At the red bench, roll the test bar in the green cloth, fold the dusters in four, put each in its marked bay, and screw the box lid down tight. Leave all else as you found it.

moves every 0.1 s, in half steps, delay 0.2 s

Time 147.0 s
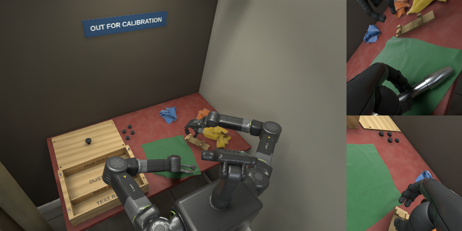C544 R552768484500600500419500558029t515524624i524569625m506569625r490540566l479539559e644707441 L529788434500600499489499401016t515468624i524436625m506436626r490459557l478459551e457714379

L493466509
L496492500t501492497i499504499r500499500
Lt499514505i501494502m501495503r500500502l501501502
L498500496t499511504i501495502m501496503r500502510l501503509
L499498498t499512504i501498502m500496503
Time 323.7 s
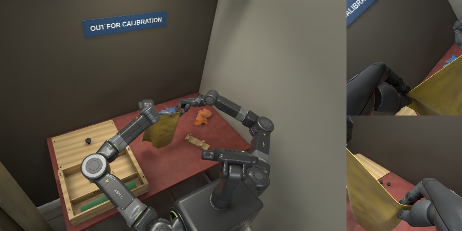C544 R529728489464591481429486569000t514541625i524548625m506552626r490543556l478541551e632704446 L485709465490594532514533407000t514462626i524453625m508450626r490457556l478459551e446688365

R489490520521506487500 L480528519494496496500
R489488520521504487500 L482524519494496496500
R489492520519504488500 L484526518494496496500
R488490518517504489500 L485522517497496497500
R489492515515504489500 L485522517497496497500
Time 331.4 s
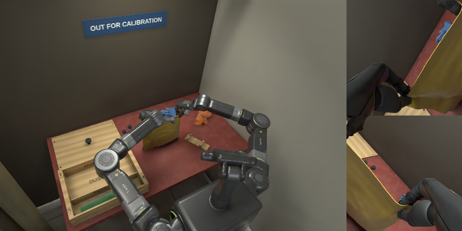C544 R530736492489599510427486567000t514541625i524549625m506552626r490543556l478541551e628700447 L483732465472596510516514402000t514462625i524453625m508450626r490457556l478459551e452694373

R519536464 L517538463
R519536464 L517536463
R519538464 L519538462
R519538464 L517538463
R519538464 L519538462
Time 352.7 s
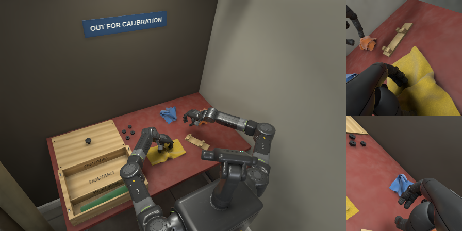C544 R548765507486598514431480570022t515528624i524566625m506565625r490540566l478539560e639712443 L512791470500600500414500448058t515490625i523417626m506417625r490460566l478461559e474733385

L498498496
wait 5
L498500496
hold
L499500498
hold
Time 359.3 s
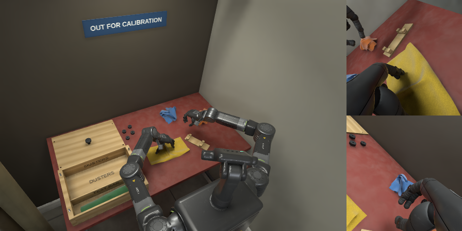C544 R548765507486598514431480570022t515528624i524566625m506565625r490540566l478539560e639713443 L512790470500600500414500449096t515512623i524394624m506394625r490460566l479461559e474732385

hold
hold
L500498500t500495501i500506501m500505500
L502496504t500489501i500511501m500511500
L500496506t500489501i500512501m500512500
L500496506t500488500i500512500m500512500
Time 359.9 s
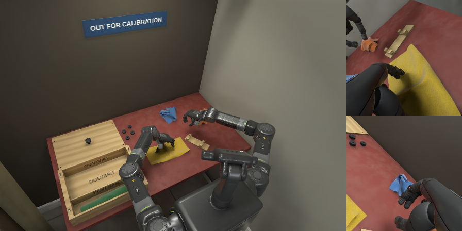C544 R548765507486598514431480570022t515528624i524566625m506565625r490540566l478539560e639713443 L512788470500600500414500448096t515511623i523396625m506395625r490460566l479461559e473731385

L498496505t500488500i500512500m500512500e512488508
L498496505t500495500i500499500m500503500e510484509
L496496506t500494500i500502500m500503500r500500499e515486509
L498496505t500498500i500503500m500502500e518496507
L500496504t500496500i500504500m500505500e518498507
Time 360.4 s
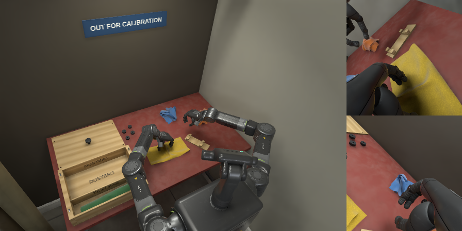C544 R548765507486598514431480570022t515528624i524566625m506565625r490540566l478539560e639713443 L512788472500600500414500449065t515493624i523413626m506413625r490460566l479461559e476729387

L500500504t500497500i500504500m500505500
L498498505t500496500i500501500m500502500
R498496496 L498496505t501490499i500505499m500504499r500499498l500500498
L498496505t501500500i501500500m500501500r500500501l500500501
L498496505t500502500i500501500r500500501l500500501
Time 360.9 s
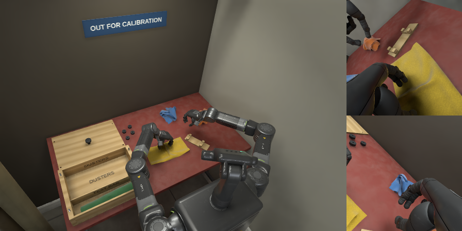C544 R548765507486598514431480570022t515528624i524566625m506565625r490540566l478539560e639713443 L512788474501600500414500449056t515488624i523416626m506418626r490460566l479461559e480728389

Lm500499500
L499496498i500501500
hold
hold
L500502496
L499508498
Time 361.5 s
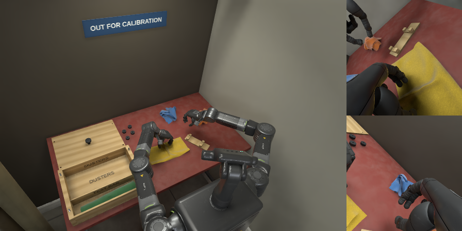C544 R548765507486598514431480570022t515528624i524566625m506565625r490540566l478539560e639713443 L512788476501600500414500449054t515488624i524418625m506419625r490460566l479461560e484727390

L499512498
L499510498
L498510496
L500510496
hold
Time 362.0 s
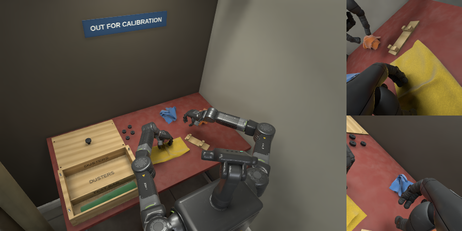C544 R548765507486598514431480570022t515528624i524566625m506565625r490540566l478539560e639713443 L512790476501600500414500448054t515488624i524418625m506418625r490460566l479461560e487728391

L498500496
hold
hold
hold
Lt500506500i500495500m500494500
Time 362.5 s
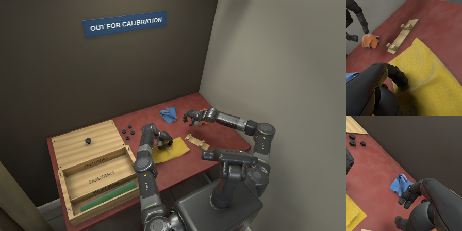C544 R548765507486598514431480570022t515528624i524566625m506565625r490540566l478539560e639713443 L512792476501600500414500449054t515488624i524418625m506418625r490460566l479461560e488728391

Lt500511500i500489500m500489500
Lt500516500i500485500m500484500
Lt500515500i500486500m500482500
Lt500510500i500491500m500485500
Lm500490499
Lm500499500
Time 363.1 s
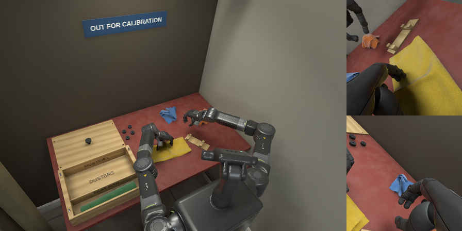C544 R548765507486598514431480570022t515528624i524566625m506565625r490540566l478539560e639713443 L512792476500600500414500449091t515506625i524400626m506399625r490460566l479461560e488728391

L500498496m500504500
Lt500496501i500501500m500503501
Lt500491502i499504501m500504501r500500497l500500498
Lt500488502i499506501m500505501l501500497
Lt500492501i500504501m500504500r500500497
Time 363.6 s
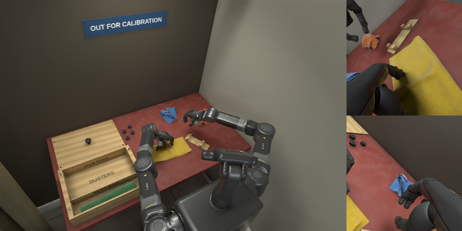C544 R548765507486598514431480570022t515528624i524566625m506565625r490540566l478539560e639713443 L512792477500600500414500449093t515506625i524399626m506396625r490460566l479461560e489728391

Lt500497500i500501500m500502500r500500497l501500497
Lt500502500
Lt500503499i500499499r500500497l500500498
Lt500503499m500499500r499499498l500499499
Lt500503499i500499499r499499500
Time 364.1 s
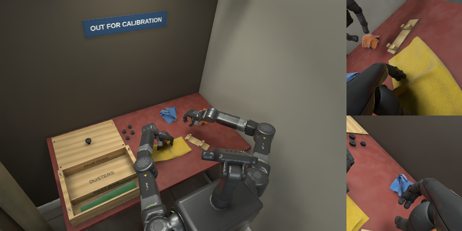C544 R548765507486598514431480570022t515528624i524566625m506565625r490540566l478539560e639713443 L512792477500600500414500449082t515499626i523403626m506400626r491460561l479461555e489728391

Ll500500501
L500496496r500500502l500500502
Lr500500502
Lt500501500r500500502l500500502
Lr500500502
hold
Ll501501501
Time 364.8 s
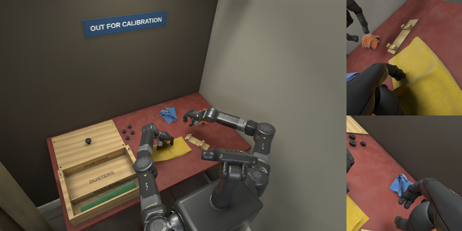C544 R548765507486598514431480570022t515528624i524566625m506565625r490540566l478539560e639713443 L512792477501600500414500448087t515503625i523402625m506399626r490459563l478460557e489728391

L498498494t500501499r500500501
hold
hold
R494502490499498498500 L500484496
R486506482498496496500 L500472496t500499500m500501500
R481510475497496497500 L498466496t500503500i500497500r500500502l500500501
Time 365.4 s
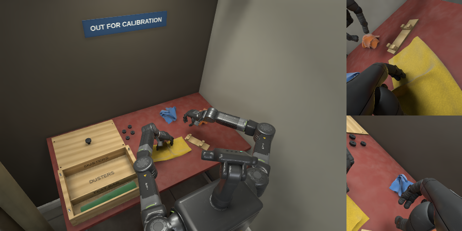C544 R548765507486598514431480570022t515528624i524566625m506565625r490540566l478539560e639713443 L512792476501600500414500449088t515504624i523402625m506399626r490460565l479461558e488729391

R482508477497496497500 L500470494t500504500i500496500m500499500
R489504485 L500480496r500500501l500500501
R497500493499498498500 L500490496t501502500
hold
hold
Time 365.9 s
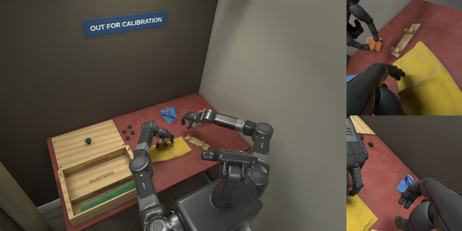C544 R545768503488599512429483568022t515528624i524566625m506565625r490540566l478539560e637713444 L511786476500600500414500448094t515508624i523398625m506398626r490460566l479461559e484727390

hold
R491502489499498498500 L496486495t500494500i500506500m500505500
R485506480498496496500 L493474494t500488500i500511500m500510500
R481510475498496496500 L491474493502496499500t499488500i500511500m500511500
R484508477497496497500 L487482490502492499500t499489500i500511500m500511500
R484510477496494495500 L486488488500490500500t500488500i500511500m500512500
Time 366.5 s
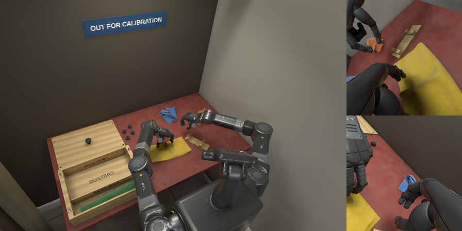C544 R544769501489599511427485567022t515528624i524566625m506565625r490540566l478539560e636713445 L511783476500600500414500449083t516502625i523405626m506403626r490460566l479461559e482726390

R484510477496494495500 L486492487500490500500t500487500i500511500m500512500
R484510477498496494500 L486496487500490500500t500489500i500511500m500512500
R482510477497496497500 L483498485500488500500t500491500i500512500m500513500
R482508477497494497500 L483498485502488499500t500491500i500511500m500512500
R484508478496494495500 L483498485502490499500t500492500i500506500m500506500
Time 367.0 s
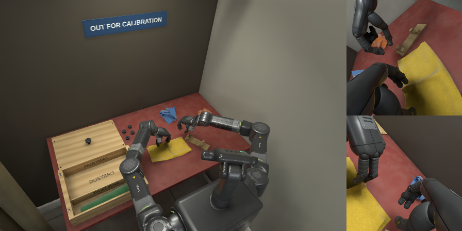C544 R540772496492599507424489564022t515528624i524566625m506565625r490540566l478539560e633714446 L508781474500600501419501442046t515483625i523422626m506422626r490460566l479461559e473726386

R484508477498496494500 L482500484500490500500t500497500i500503500m500503500e474496485
R482510477498496496500 L483500485499488498500i500502499m500502499e474494485
R484512478497496497500 L481498486501488497500t501496499i500504499m500504499r500500499l500500499
R485516480496494495500e483500505 L481500486502490499500t500498500i500501500m500501500r500501500l501500500
R486516482496494495500 L483498485500490500500m500499500r500500501
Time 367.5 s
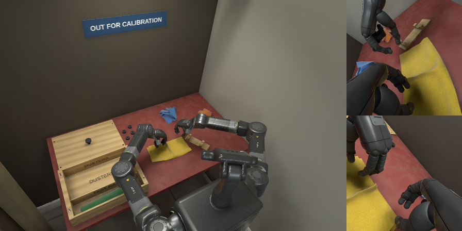C544 R535775491495600504421494561022t515528624i524566625m506565625r490540566l478539560e630715447 L503781471501600501425501434027t515475625i523433625m506433626r490460566l479461559e465726382

R487518484 L486500487500488500500r500500501l500500501
R492522486499498498500 L486504488500488500500i500499500
R494524490 L487506490502490499500
R497526493 L489512489500494500500
R498526494 L489518489500496500500
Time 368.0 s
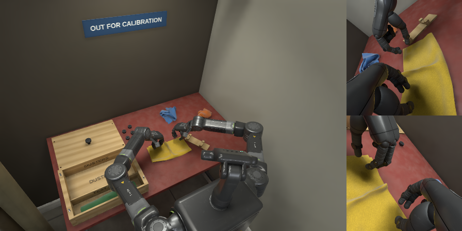C544 R532780487498600501419498558022t515528624i524566625m506565625r490540566l478539560e626716448 L499782468501600501432502426024t515473625i523434625m506434625r490460567l479461560e459726378

R498524496 L492524492
R499526498 L496526495
R501526497 L499528498
R501524497 L499526498
R498516496 L501516497
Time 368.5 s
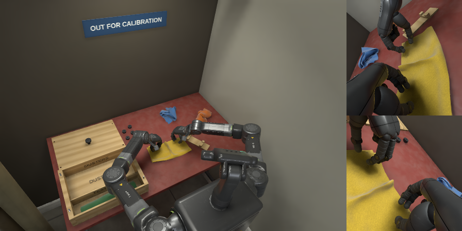C544 R532788486499600501419498558022t515528624i524566625m506565625r490540566l478539560e625720448 L497787467501600502435502424024t515473625i523434625m506434625r490460567l478461560e457728376

hold
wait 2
L498498496
R501498497
hold
R499500498 L499500498
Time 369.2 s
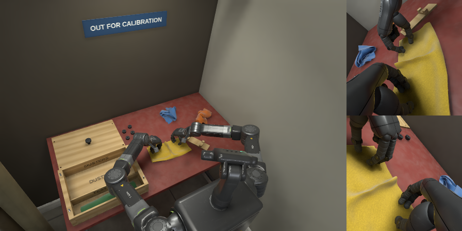C544 R532791486499600501419498558022t515528624i524566625m506565625r490540566l478539560e624722447 L497791467501600502435502424024t515473625i523434625m506434625r490460567l478461560e458731376

hold
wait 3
L500500496
L500502496
L499504498
L499504498
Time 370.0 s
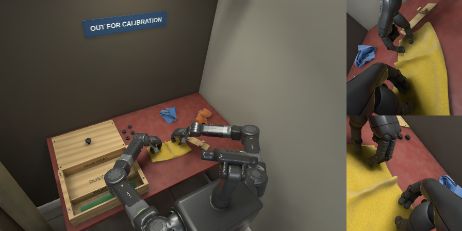C544 R532792486499600501419498558022t515528624i524566625m506565625r490540566l478539560e624722447 L497792467501600502435502424024t515473625i523434625m506434625r490460567l478461560e459731376

L498504496
R499500498 L496504495
L493504494
L492504492
L492504492t500501500
L491504493
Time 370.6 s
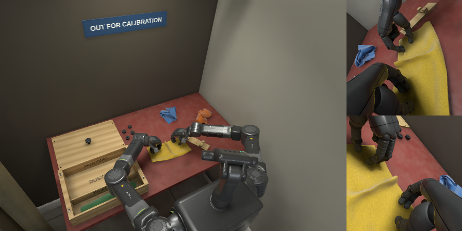C544 R532792486498600501419498558022t515528624i524566625m506565625r490540566l478539560e624722447 L497792467501600502435502424023t515472624i523434625m506434625r490460567l478461560e459731376

L490504491t499503500
L490504491
L492504492t499505501
L492504492
Rt500500501 L491504493
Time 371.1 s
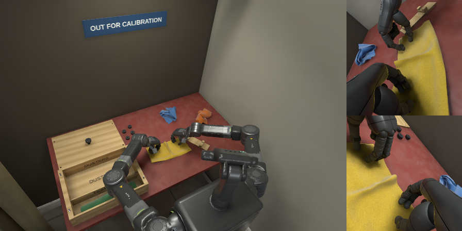C544 R532792486499600501419498558022t515528624i524566625m506565625r490540566l478539560e624722447 L495792466501600502435502424022t515470624i523433625m506434625r490460567l478461560e457731374

L490504491t500505501
hold
L495504493i501501500
Rt500499500
Lt500505501
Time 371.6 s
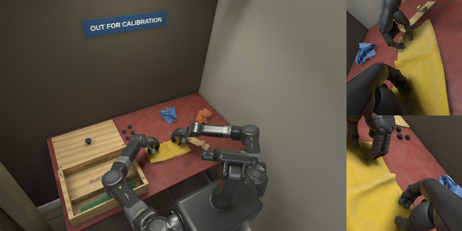C544 R532792486499600501419498558022t515529625i524566625m506565625r490540566l478539560e624722447 L494792465501600502435502424023t515472624i523433625m506434625r490460567l478461560e456732374

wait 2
Rt499499500 L495504493i499500500
L492504492
L490504491t500506502
Rt499498500 L490504491
L490504491
L490506491
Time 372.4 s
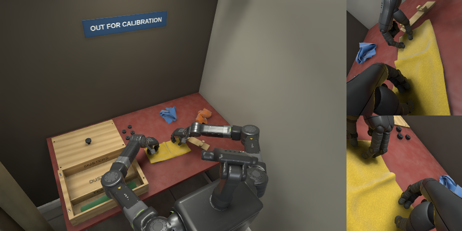C544 R532792486499600501419498558022t515529625i524566625m506565625r490540566l478539560e624722447 L493792465501600502435502424023t515472624i523434625m506434625r490460567l478461560e455732373

L488506492
L488506492
L488506492
L490506491t499507500
Rt499499500
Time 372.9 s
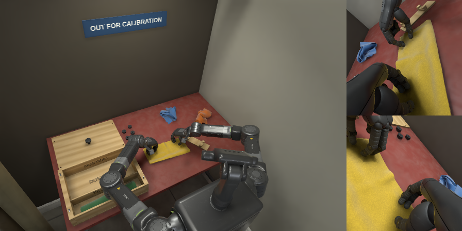C544 R532792486499600501419498558022t515528624i524566625m506565625r490540566l478539560e624722447 L491792464501600502435502424023t516472625i523434625m506434625r490460567l478461560e454732372

Lt498507500
L495504493t498507501
Lt498507501
L496504495
hold
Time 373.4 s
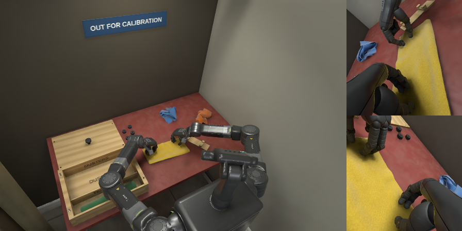C544 R532792486499600501419498558022t515528624i524566625m506565625r490540566l478539560e624722447 L490792463501600502435502424024t515473624i523434625m506434625r490460567l478461560e454732371

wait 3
R499476498 L496490495
R499454498t499500500 L498476494
R499440498 L501464497t500501500
R503446497t501501500 L504464498t501491498i500503499m500502499r500500499l500500499
R502464499 L504476498t502485497i500505499m500505499r500500497l501500497
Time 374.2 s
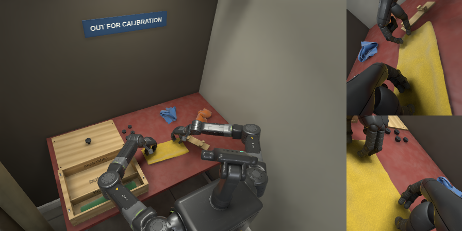C544 R532786486499600501419498558023t514528624i524566625m506565625r490540566l478539560e625720448 L490789463501600502435502424030t514479625i523434625m506434625r490460567l478461560e453731371

Lt501498500i501500500m500500501r500500499l501500500
Lt500497500i500501500m500501500l501500500
Lt499505502i500496501m500497501r500500502l500500502
Lm500498500r500500501l500500501
R504486500 L506492498500502500500t500508500i500493500m500493500
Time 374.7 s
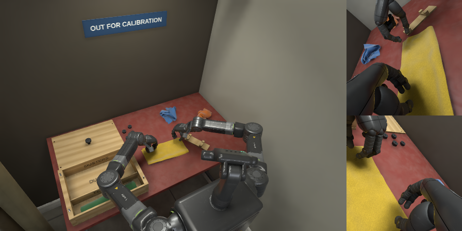C544 R532781486499600501419498558022t515528624i524566625m506565625r490540566l478539560e626717448 L490786463501600502435502424019t515470624i524437625m506436625r490460565l479461559e452729371

R512468508503502503500 L515484500500506500500t500511500i500489500m500489500
R521458519505504507500 L526480504502510499500t500515500i500485500m500485500
R528464525506504508500 L530486505502512499500t500512500i500488500m500488500
R532470530508502510500 L532492504500512500500i500493500
R533474532508504510500 L532496504500512500500
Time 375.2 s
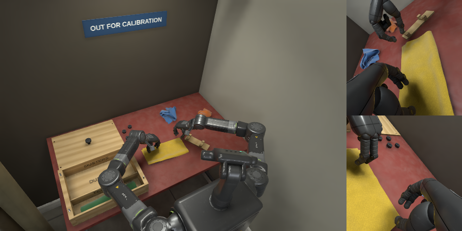C544 R535775489496600504420494559022t515528624i524566625m506565625r490540566l478539560e629716447 L494783464501600502431503427048t515485625i524421625m506421625r490460566l479461560e454728373

R534476534508504510500e528490490 L533496506500514500500
R534476534506504510500 L532496504500514500500t500501500
R535476533508504510500 L532494504500512500500
R533474532508504510500 L532494504500512500500
R533476532508504510500 L533494506500514500500
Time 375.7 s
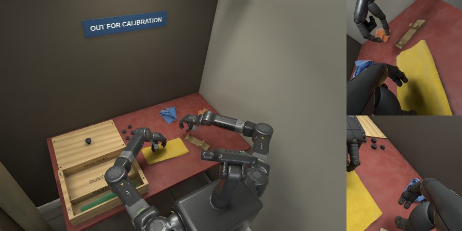C544 R543769499487599510423483561022t515528624i524566625m506565625r490540566l478539560e637714444 L503782466501600502423502436057t515489624i524417625m506417625r490460566l479461560e459729377

R533476532506504510500 L533496506499514498500e531494522
R535476531508504510500 L532496504500512500500
R535474531508504510500 L532494504500512500500
R527480523508502508500 L527494502500510500500
R514488512
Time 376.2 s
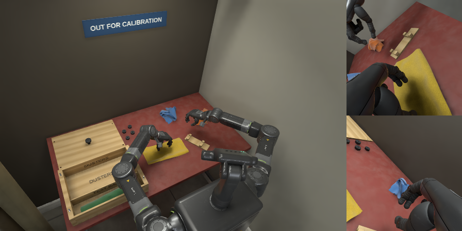C544 R552763508479596518427472562022t515528624i524566625m506565625r490540566l478539560e644714441 L511782468502600501416502445058t515490624i524417625m506417625r490460566l479461560e466728382

L501498497
hold
hold
hold
hold
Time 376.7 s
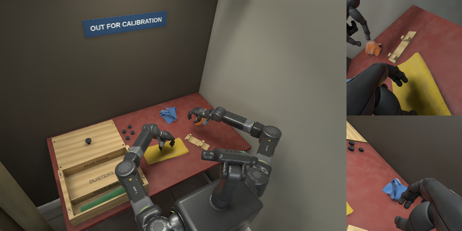C544 R555761511477595520428469562022t515528624i524566625m506565625r490540566l478539560e646714440 L514781468502600501415502448058t515490624i524417625m506417625r490460566l479461560e469728384

L501506497502504499500
L502516499502506499500
L501524497500506500500
L501524497500508500500
L501522497500508500500
L499520498500508500500
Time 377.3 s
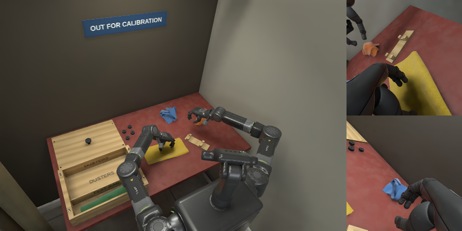C544 R555761511477595520428469562022t515528624i524566625m506565625r490540566l478539560e646714440 L514785468502600501413502451058t515490624i524417625m506417625r490460566l479461560e471729384

L501520497502506499500
L501520497502506499500
L501512497
hold
hold
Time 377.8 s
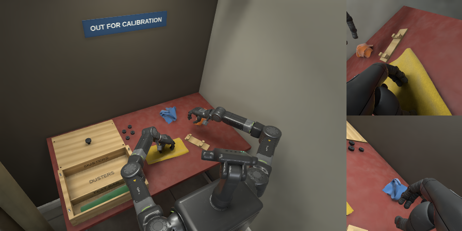C544 R555761511477595520428469562022t515528624i524566625m506565625r490540566l478539560e646714440 L514791469502600501410503457058t515490624i524417625m506417625r490460566l479461560e475733385

hold
L498500496
L499502498
L499504498
L499504498
L498504496
